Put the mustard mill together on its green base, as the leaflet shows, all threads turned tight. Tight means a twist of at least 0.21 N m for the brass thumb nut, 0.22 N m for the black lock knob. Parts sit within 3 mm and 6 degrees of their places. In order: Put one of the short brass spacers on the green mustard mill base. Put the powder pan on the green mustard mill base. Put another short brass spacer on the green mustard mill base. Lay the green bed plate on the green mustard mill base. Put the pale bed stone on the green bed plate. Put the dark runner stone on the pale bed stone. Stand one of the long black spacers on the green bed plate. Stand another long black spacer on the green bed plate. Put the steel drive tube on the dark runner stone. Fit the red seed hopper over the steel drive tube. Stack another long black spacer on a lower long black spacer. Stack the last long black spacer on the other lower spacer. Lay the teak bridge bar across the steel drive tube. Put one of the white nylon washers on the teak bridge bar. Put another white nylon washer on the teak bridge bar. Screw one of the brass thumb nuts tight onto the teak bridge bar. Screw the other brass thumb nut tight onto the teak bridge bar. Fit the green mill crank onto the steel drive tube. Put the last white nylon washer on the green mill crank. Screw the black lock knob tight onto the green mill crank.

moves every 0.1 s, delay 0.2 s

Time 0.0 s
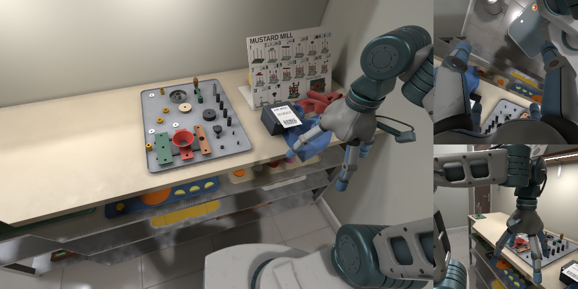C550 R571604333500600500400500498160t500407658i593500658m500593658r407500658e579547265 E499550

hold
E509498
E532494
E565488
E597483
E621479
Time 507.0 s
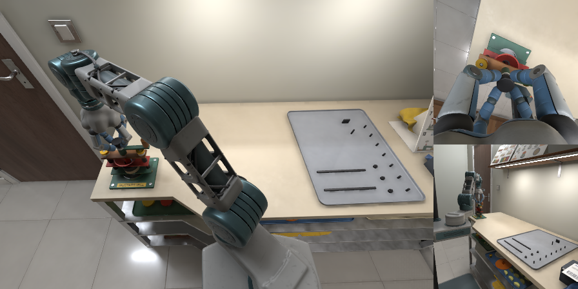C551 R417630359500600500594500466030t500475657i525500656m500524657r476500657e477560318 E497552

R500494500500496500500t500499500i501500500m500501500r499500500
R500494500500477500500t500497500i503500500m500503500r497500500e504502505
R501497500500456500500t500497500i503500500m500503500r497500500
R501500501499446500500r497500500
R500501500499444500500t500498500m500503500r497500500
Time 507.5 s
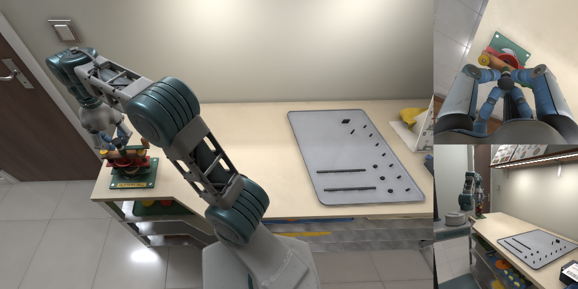C551 R417628359500600501599500488035t500473657i527500657m500526657r473500657e477560319 E497552

R500500499500444500500i502500500
R501500500500445500500
R500500500500444500500t500499500m500501500
R500500500500444500500
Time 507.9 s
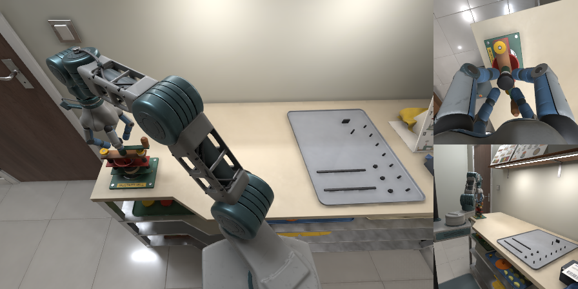C551 R417628359500600500575500566040t500471657i529500657m500529657r470500657e479561321 E497552

R500500500500445500500
R500500500500445500500
R500500500500444500500
R500500500500444500500
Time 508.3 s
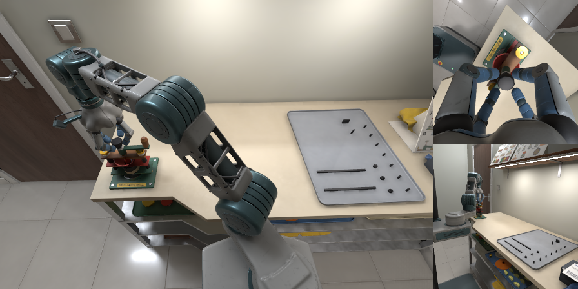C551 R417628359500600500502500600041t500470657i530500657m500530657r470500657e479562322 E497552

R501500500500445500500
R500500500500445500500
R500500500500444499500
R500500500500444499500e501508504
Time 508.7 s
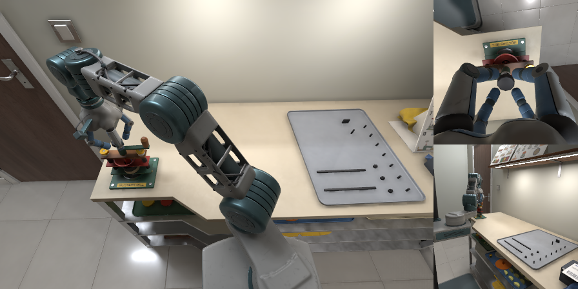C551 R417628359500600500428499569041t500470657i530500657m500530657r470500657e481563323 E497552

R500499500500445500500
R501500500500445500500
R500500500500444500500
R500500500500444500500
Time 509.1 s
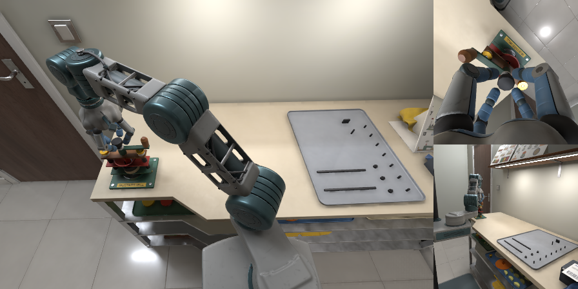C551 R417628359500600500400500493041t500470657i530500657m500530657r470500657e481566325 E497552

R500500500500445500500
R500500500500445500500
R500500500500445500500
R500500500500444500500e501505503
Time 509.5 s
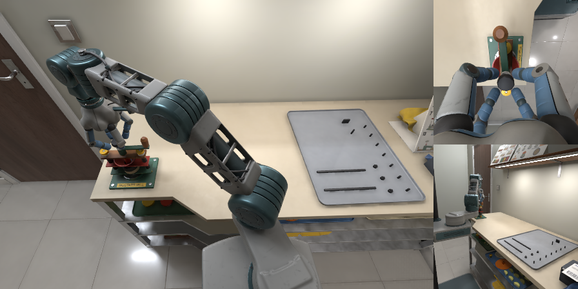C551 R417628359500600500438500421041t500470657i530500657m500530657r470500657e481567326 E497552

R501500500500444500500e500500500
R500499499500444500500e500499499
R499499499500445500500e501511505
R500500501500449500500
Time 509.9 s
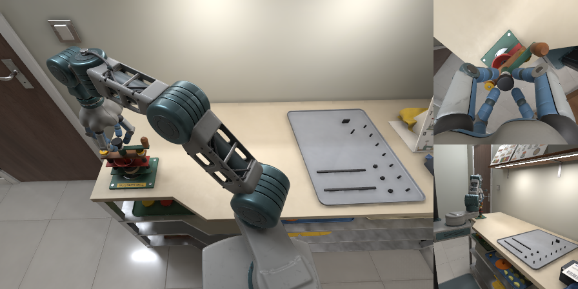C551 R417628359500600500517500401041t500470657i530500657m500530657r470500657e482568327 E497552

R501501502500468500500
R501501500500488500500
hold
hold
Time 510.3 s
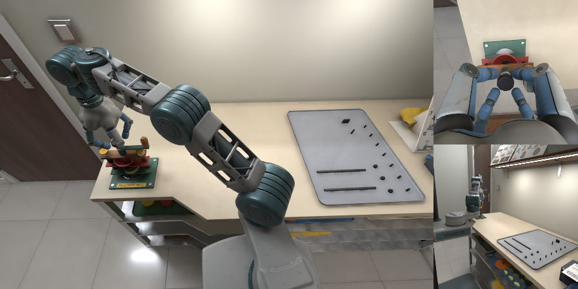C551 R417628359500600500570500428041t500470657i530500657m500530657r470500657e482572329 E497552

hold
hold
R500502500t500504500i496500500m500495500r505500500
R500505500500504500500
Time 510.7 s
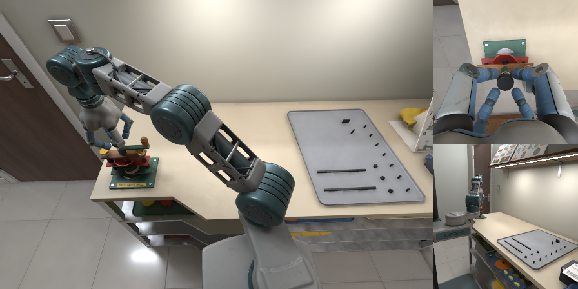C551 R417628359500600500570500429041t500470657i530500657m500530657r470500657e482572329 E497552

R500504500500523500500t500504500m500495500r505500500
R500501500500544500500t500504500i496500500m500496500r501500500e500501498
R500499499500554500500t500502501i499500501m500499500
R500500500500556500500t500504498i494500498m500493497r508500497e499487491
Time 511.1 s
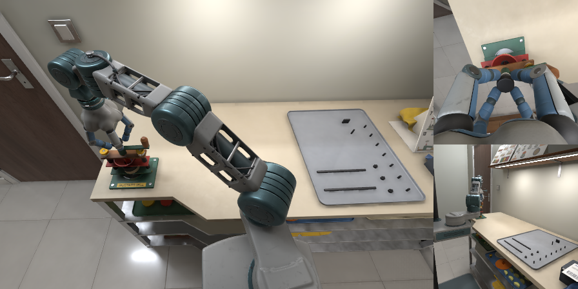C551 R417630359500600500551500414033t500474657i526500657m500526658r474500658e482573329 E497552

R500501500500555500500t500507496i488500494m500486493r515500493
R500500500500555500500t500510495i483500492m500481491r519500491e499489495
R500499500500556500500t500510495i484500492
R500499500500556500500m500483492r517500492
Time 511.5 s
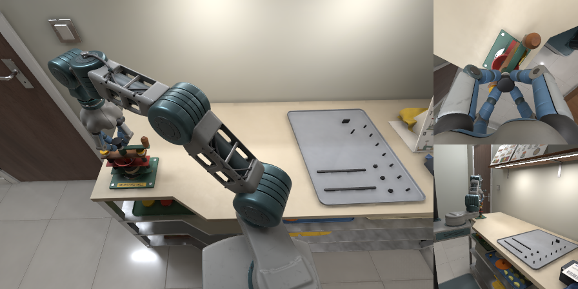C551 R418630359500600500472500404030t500475657i524500657m500524657r475500657e482569327 E497552

R500499500500556500500i485500493
R501499500500556500500
R501499500500556500500e499498499
R501499500500555500500
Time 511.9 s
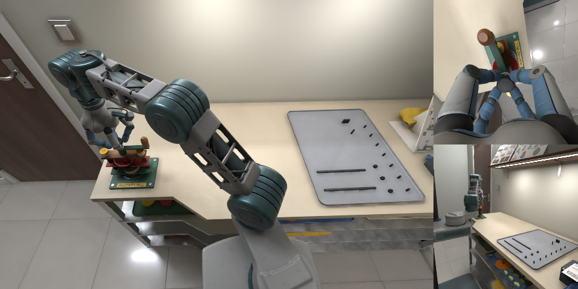C551 R417630359500600500410500457029t500476656i524500657m500524657r476500657e481566326 E497552

R501499500500555500500
R501499500500556500500
R501499500500556500500
R501499500500556500500
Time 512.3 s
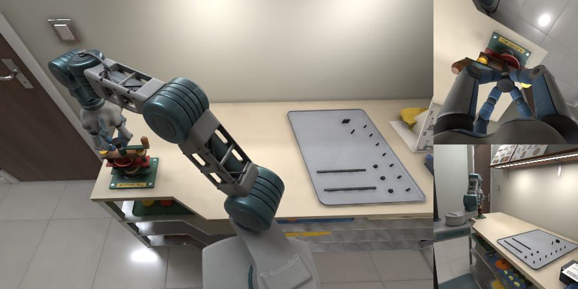C551 R417630359500600500407500538029t500476656i524500656m500524657r475500657e481565325 E497552

R501499500499555500500
R501499500499555500500
R501499500500556500500
R501499500500556500500
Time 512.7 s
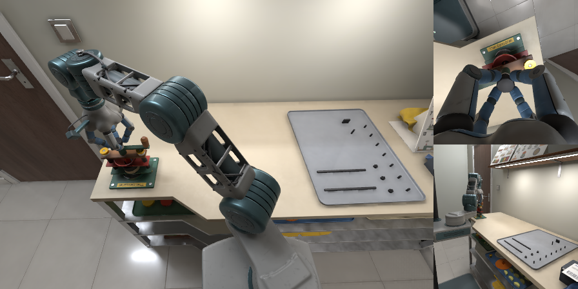C551 R417630359500600500465500594029t500476656i524500657m500524657r476500657e481563323 E497552

R501499500500556500500
R501499500500555500500e499499499
R501499500500555500500
R501499500500556500500
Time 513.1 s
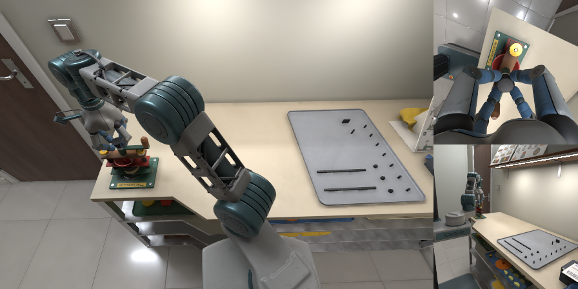C551 R417630359500600500547500589029t500476656i524500657m500524657r476500657e479562322 E497552

R501499500500556500500
R501499500500556500500
R501499500500556500500
R501499500500552500500
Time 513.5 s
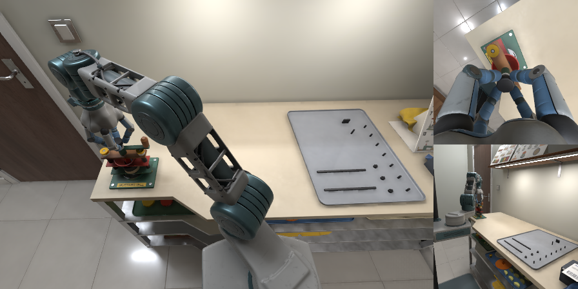C551 R417630359500600500597500525029t500476656i524500656m500524657r476500657e478561321 E497552

R501499500500532500500
R500499500500512500500
Rt500508497i488500495m500486494r514500494
Rt500506498i491500496m500488495r512500495
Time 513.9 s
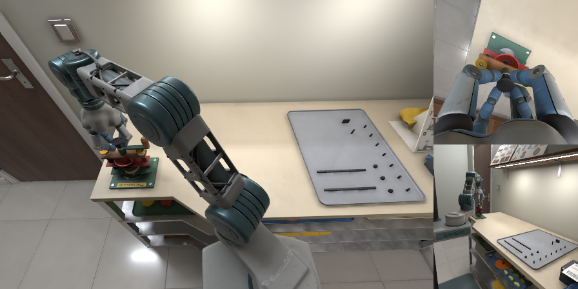C551 R417630359500600500594500466029t500476656i524500656m500524657r475500657e477561319 E497552

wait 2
R501497500t500503499i495500498m500494498r506500498
R501494500501496500500t500500499i499500500m500499500r501500500
R501494500500477500500t500498500i502500500m500502500r498500500
R501496499500456501500t500497500i503500500m500503500r497500500
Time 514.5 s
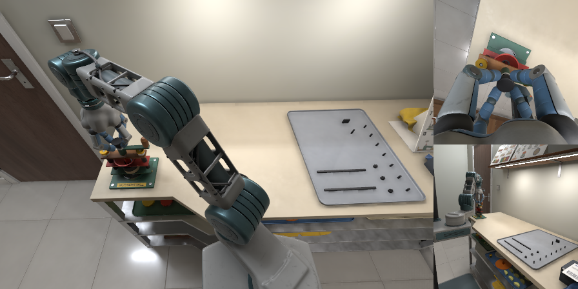C551 R417630359500600500594500466031t500475657i524500657m500525657r475500657e477561319 E497552

R500500500500446500500r497500499
R500501500500444500500i503500500m500503500
R500500499500444500500t500499500m500503500r498500500
R500500500500444500500t500498501i502500501
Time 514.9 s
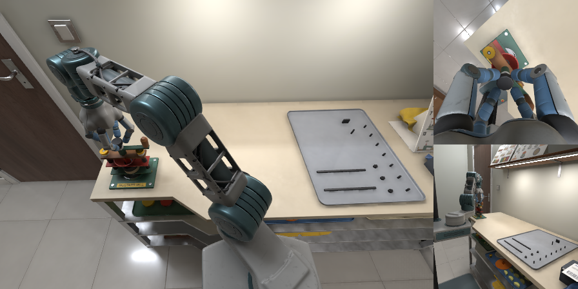C551 R417628359500600500596500529037t500472657i527500657m500527657r472500657e478561320 E497552

R500500500500444500500
R500500500500445500500i502500500
R501500500500445500500i501500500
R500500500500444500500r499500500
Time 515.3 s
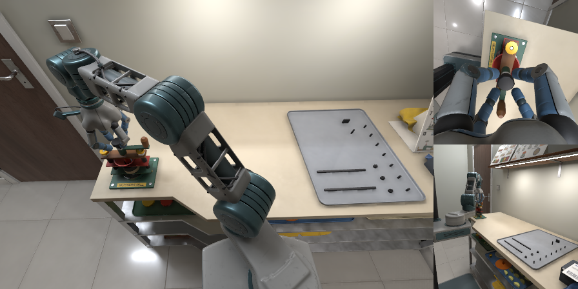C551 R417628359500600500542500591041t500470658i530500658m500530657r471500657e479562321 E497552

R500500500500444500500e502506507
R500499500500445500500
R501500500500445500500
R500500500500444499500
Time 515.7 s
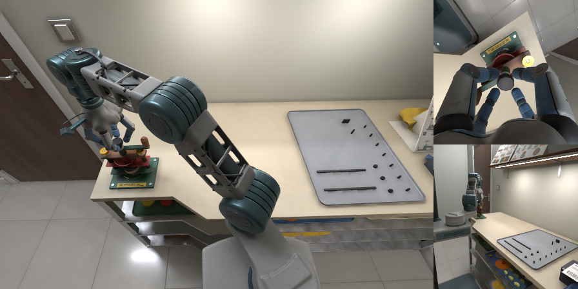C551 R417628359500600500461500592041t500470658i530500657m500530657r470500657e480563323 E497552

R500500500500444499500
R500500500500445500500
R500500500500445500500
R500500500500444500500
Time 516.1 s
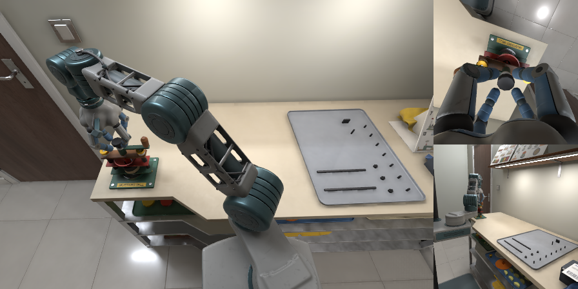C551 R417628359500600500406500533041t500470658i530500657m500530657r470500657e481565324 E497552

R500500500500444500500
R501500500500445500500
R501499500500445500500
R499500499500444500500
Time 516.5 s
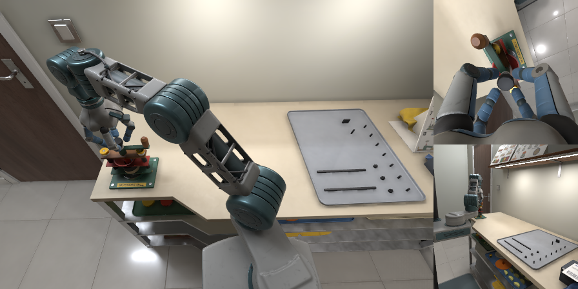C551 R417628359500600500412500453041t500470658i530500657m500530657r470500657e481566325 E497552

R500500500500445500500
R500500500500445500500e500505503
R501500501500444500500e499499500
R499500499500444500500
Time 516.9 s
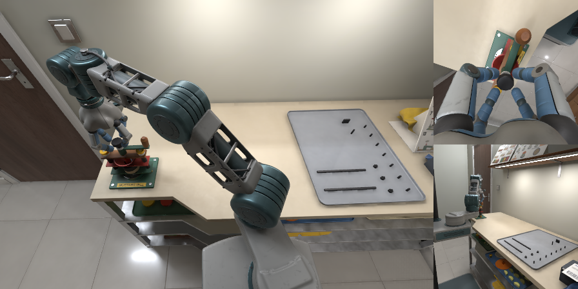C551 R417628359500600500475500403041t500470658i530500657m500530657r470500657e482568327 E497552

R499499499500445500500
R501500501500449500500
R501501501500468501500
R500501500500488501500
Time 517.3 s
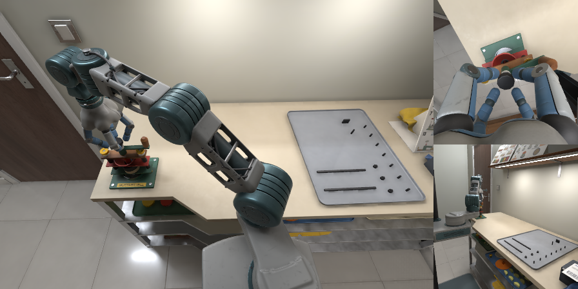C551 R417628359500600500555500416041t500470658i530500657m500530657r470500657e482570328 E497552

hold
hold
R501500500
hold
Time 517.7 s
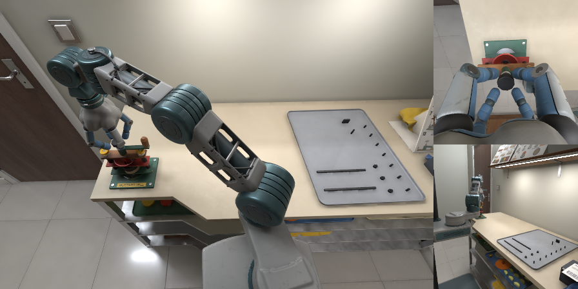C551 R417628359500600500570500429041t500470658i530500657m500530657r470500657e482572330 E497552

R500501500t500505500i495500500m500495500r504500500
R500504500
R500505500500513500500t500505500i495500500m500495500r504500500
R501502500500535500500t500504500i495500500m500496500r504500500
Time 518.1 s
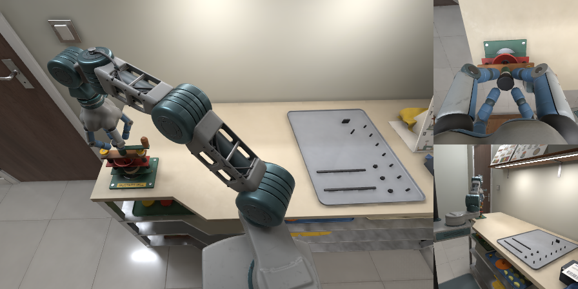C551 R417629359500600500570500428036t500473658i528500658m500528658r471500657e482572330 E497552

R500500499500550500500t500500499m500499500r504500501
R500500500500555500500t500505498i494500497m500493497r505500498e497492491
R500500500500555500500t500510496i488500494m500486494r512500495e497488493
R500500500500555500500t500514494i482500491m500481491r517500491
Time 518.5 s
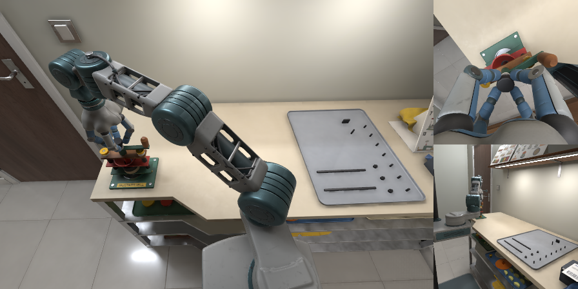C551 R417630359500600500522500403033t500474658i525500658m500526658r474500658e483572329 E497552

R500500500500556500500t500512494
R500500500500556500500
R500499500500556500500t500511495
R500499500500555500500e498495497
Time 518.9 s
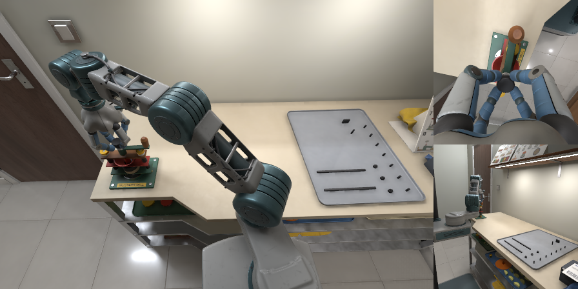C551 R417630359500600500443500418029t500476657i524500657m500524657r475500657e482569327 E497552

R500499500500555500500
R500499500500556500500
R500499500500556500500
R501499500500555500500
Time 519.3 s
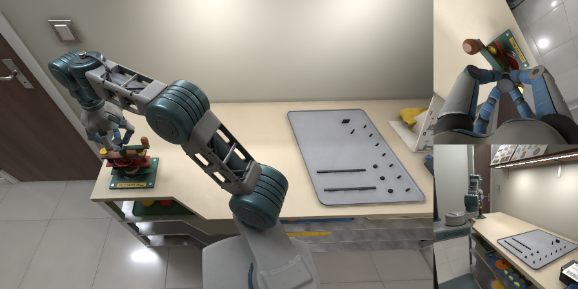C551 R417630359500600500401500487029t500476657i524500657m500524657r475500657e482567326 E497552

R501499500500555500500
R501499500500556500500
R501499500500556500500
R501499500500556500500
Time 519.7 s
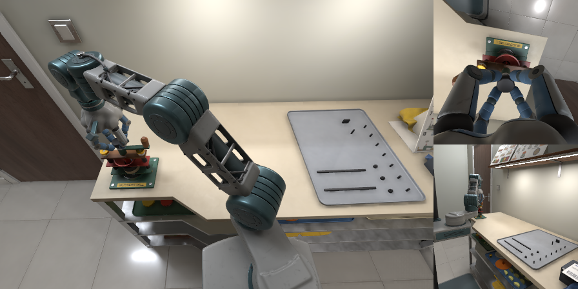C551 R417630359500600500423500564029t500476657i524500657m500524657r475500657e481566325 E497552

R501499500500556500500
R501499500500556500500
R501499500500555500500
R501499500500555500500
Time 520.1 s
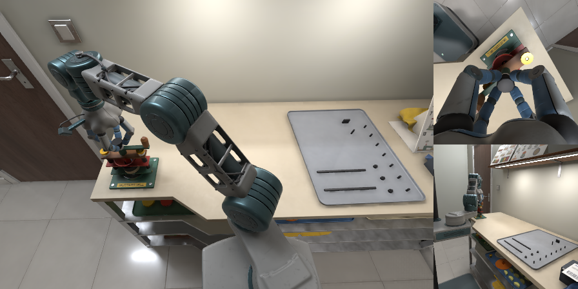C551 R417630359500600500496500600029t500476657i524500657m500524657r475500657e481564324 E497552

R501499500500556501500
R501499500500556501500
R501499500500556500500
R501499500500556500500
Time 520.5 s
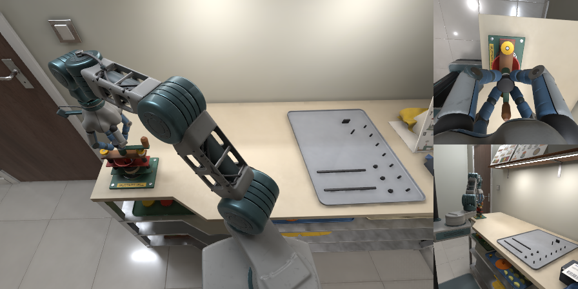C551 R417630359500600500571500570029t500476657i524500657m500524657r476500657e480563323 E497552

R501499500500555500500
R501499500500555500500
R501499500500543500500
R501499500500522500500
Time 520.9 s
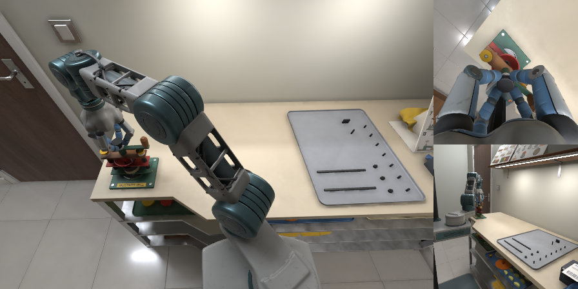C551 R417630359500600500600500495029t500476657i524500657m500524657r475500657e479562321 E497552

hold
hold
hold
R501497500t500508497i487500494m500486494r513500494
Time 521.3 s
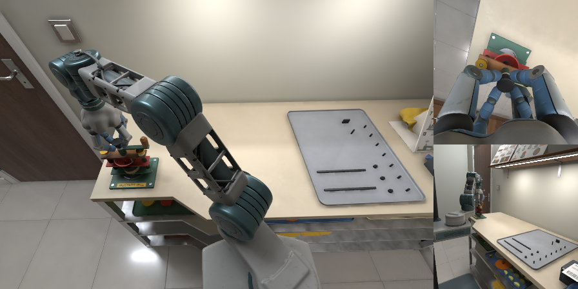C551 R417630359500600500594500466029t500476657i524500657m500524657r475500657e478561320 E497552

R501494500500496500500t500503499i496500498m500495498r504500498
R501494500500477500500t500499500i501500500m500501500r499500500
R501495499500456501500t500497500i503500500m500503500r497500500
R501497499500446500500t500496500i504500500m500504500r496500500
R500500500500444500500r497500500
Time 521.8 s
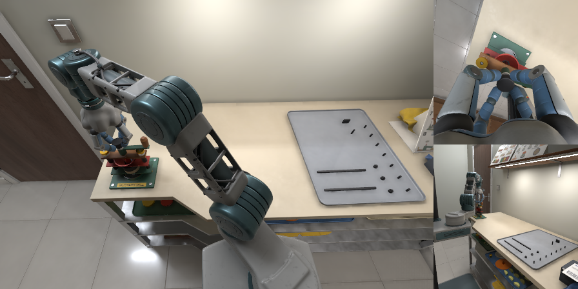C551 R418629359500600500598500479031t500475657i525500657m500525658r474500657e479561320 E497552

R499501500500445500500i502500500r499500500
R500501500500445500500t500499500i502500500m500502500r499500500
R500500500500444500500t500499500i502500500
R500500500500444500500t500499500
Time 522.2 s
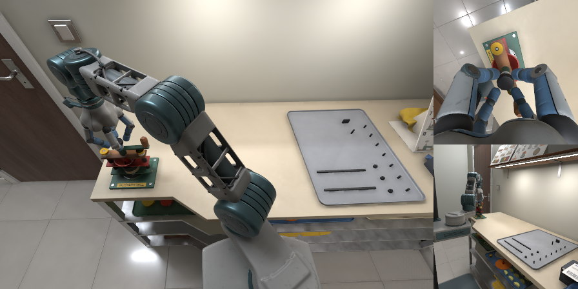C551 R417629359500600500582500557039t500471657i528500657m500529658r471500657e479562322 E497552

R500500500500445500500
R501500500500445500500r499500500
R500500500500444500500
R500500500500445500500
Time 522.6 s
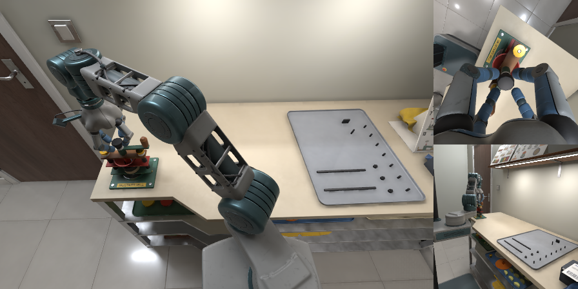C551 R417629359500600500513500599041t500470657i530500657m500530658r470500657e480563323 E497552

R500500499500445500500
R501500500500445500500
R500499500500445500500
R500500500500445499500
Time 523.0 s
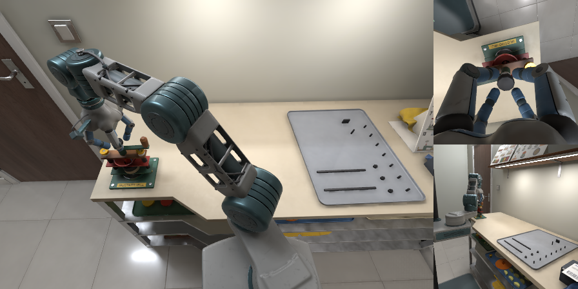C551 R417629359500600500436500577041t500470657i530500657m500530658r469500657e481564324 E497552

R500500500500444499500
R500500500500444500500
R501500500500445500500
R500500500500445500500e501506503
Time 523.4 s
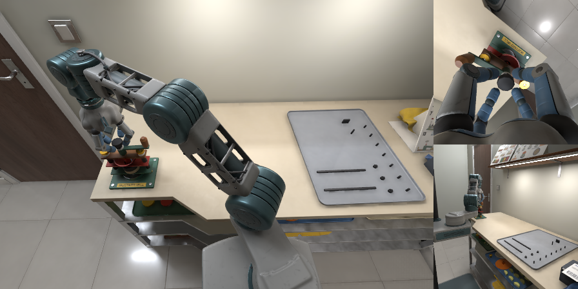C551 R417629359500600500400500504041t500470657i530500657m500530658r469500657e481566325 E497552

R499500500500445500500
R500500500500445500500
R501500500500445500500e501503501
R500499500500448500500e500499499
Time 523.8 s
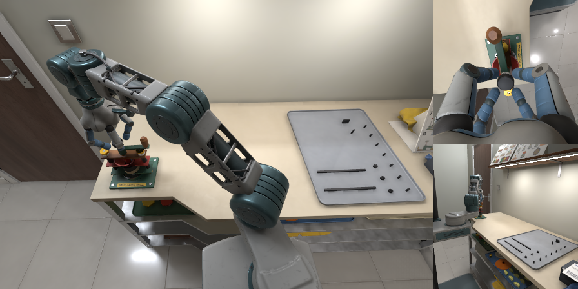C551 R417629359500600500429500429041t500470657i530500657m500530658r469500657e482568327 E497552

R500500500500467500500
R500500500
hold
hold
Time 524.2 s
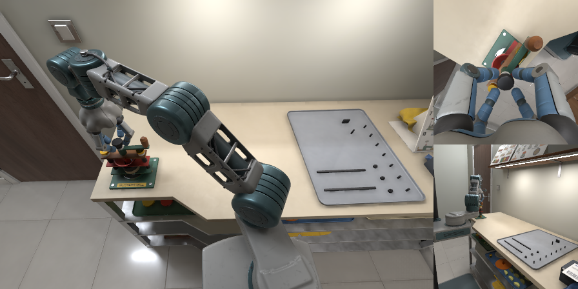C551 R417629359500600500491500400041t500470657i530500657m500530658r469500657e482569327 E497552

R500502500t500505500i495500500m500495500r504500500
R500504500500504500500
R500504500500523500500t500505500m500495500r504500500
R500502500500543500500t500504500i496500500m500496500r504500500
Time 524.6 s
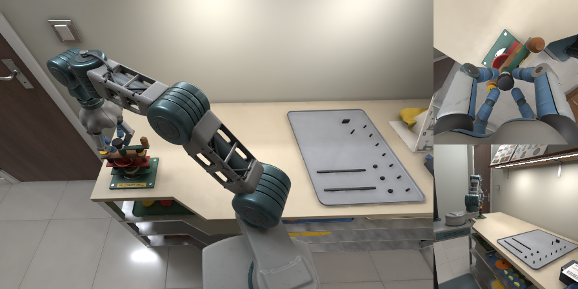C551 R417629359500600500492500400039t500471657i529500657m500529658r470500657e482569327 E497552

R501500500500553500500t500500499i500500501m500499500r504500500
R500500500500556500500t500503498i496500498m500494497r504500498
R500500500500556500500t500508496i488500494m500487494r510500495
R501500500500555500500t500512495i482500491m500481491r516500492
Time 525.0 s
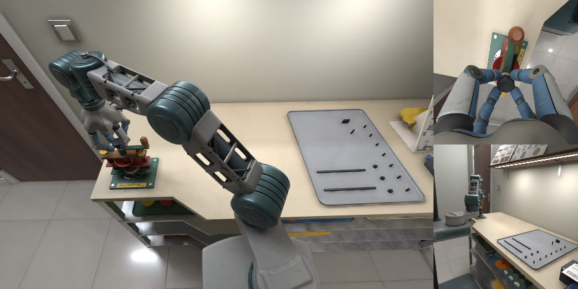C551 R417630359500600500442500418033t500475658i526500658m500526658r474500658e482568326 E497552

R501499500500555500500t500512495m500481491r516500492
R500499500500556500500e499500499
R500499500500556500500
R501499500500555500500
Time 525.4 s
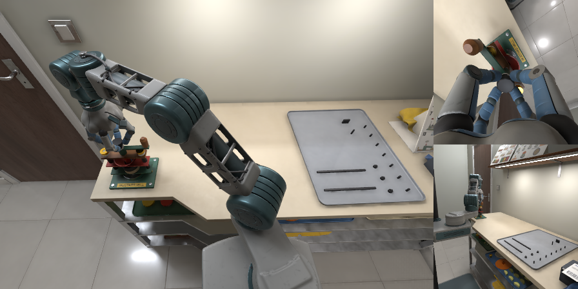C551 R417631359500600500401500488030t500476657i524500657m500525657r475500656e481566325 E497552

R501499500500555500500
R501499500500556500500
R501499500500556500500
R501499500500556500500
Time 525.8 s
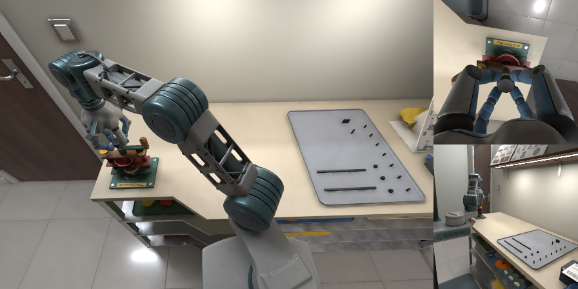C551 R417630359500600500424500565029t500476657i524500657m500524657r475500656e481565324 E497552

R501499500500555500500
R501499500500555500500
R501499500500556500500
R501499500500556500500
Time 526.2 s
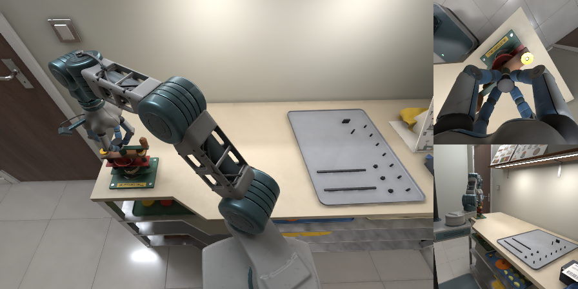C551 R417630359500600500497500600029t500476657i524500657m500524657r476500656e480563323 E497552

R501499500500555500500
R501499500500555500500
R501499500500556500500e499498498
R501499500500556500500
